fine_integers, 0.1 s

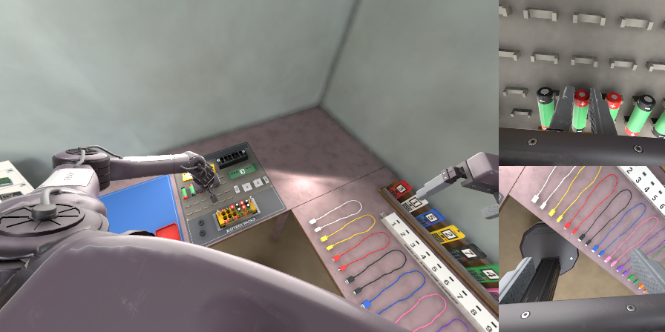R 418 -324 1256, 0 0 -100, 0 -100 0, 110. L 449 354 826, 19 18 -97, -70 72 0, 17. Base. Head 20 54. Camera 123 25 1608, 54 20 -81, 34 -94 0
41750,-32432,125599,-31413,4,20,11000,44881,35411,82631,-10862,26827,1494,1687,0,0,0,3511,9496

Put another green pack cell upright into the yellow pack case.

41776,-32407,125596,-31413,5,7,11000,44890,35383,83252,-10864,26841,1485,1027,12,-8,-1,3506,9494
